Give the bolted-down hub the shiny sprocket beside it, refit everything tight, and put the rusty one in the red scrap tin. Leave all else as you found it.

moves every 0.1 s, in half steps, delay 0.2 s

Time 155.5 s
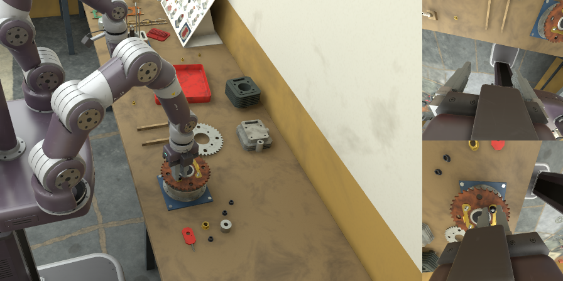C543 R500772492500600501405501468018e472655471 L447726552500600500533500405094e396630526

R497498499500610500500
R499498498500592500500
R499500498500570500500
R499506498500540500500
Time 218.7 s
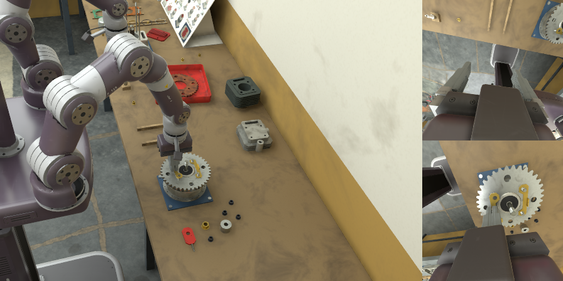C543 R496771499500600501595500532001e467655474 L447725555500600500532500405094e396630528

hold
R499500498
hold
hold
hold
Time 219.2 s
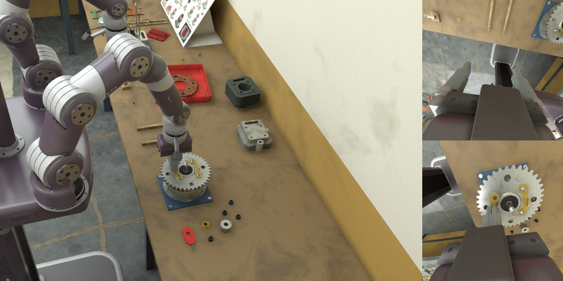C543 R496771499500600501595499532001e467655474 L447725555500600500532500405094e396630528

R498500501
R498502501
R498506501
R499508498
R499508498
R499508498
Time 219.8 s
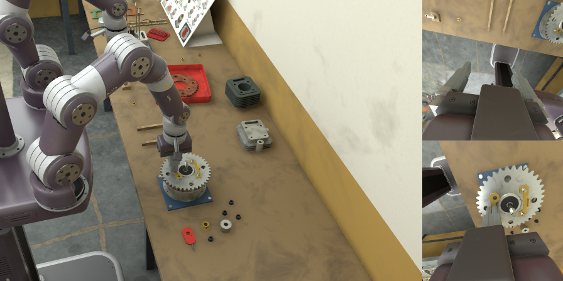C543 R495773499500600500595499532001e468656475 L447725555500600500532500405094e396630528

R499508498
R499506498
R499508498
R499508498
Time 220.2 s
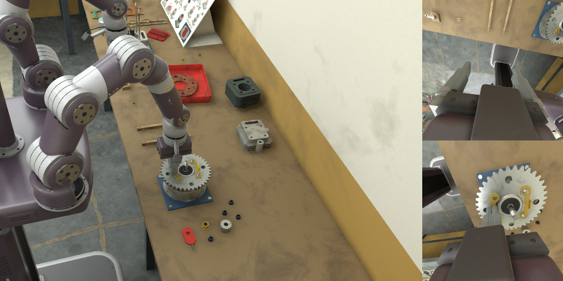C543 R496774499500600501595499532001e469657476 L447725555500600500532500405094e396630528

R497506499
hold
hold
R499500498501502502511
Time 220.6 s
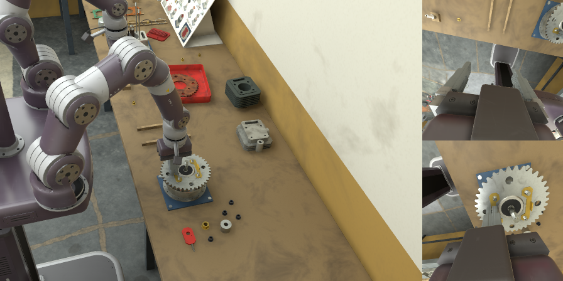C543 R495776499501600500595499532001e469658476 L447725555500600500532500405094e396630528

hold
hold
hold
R497494499
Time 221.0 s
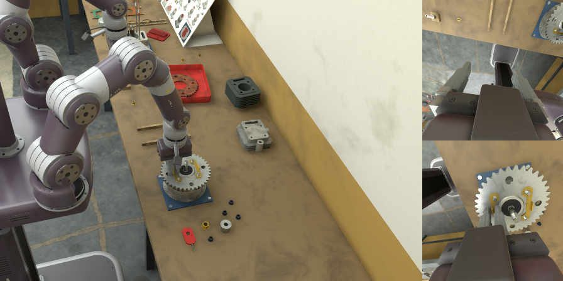C543 R496776499500600501595500531012e469658476 L447725555500600500532500405094e396630528

R497474499
R503452496500498500500
R520428490500492500500
R539420480500486500510
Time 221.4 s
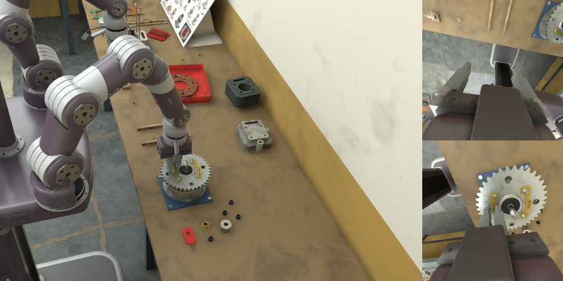C543 R496771499500600501595500531012e467655474 L447725555500600500532500405094e396630528

R572448466500476500500
R600482454500466500500
R613500449500462500500
R610512451499460498500
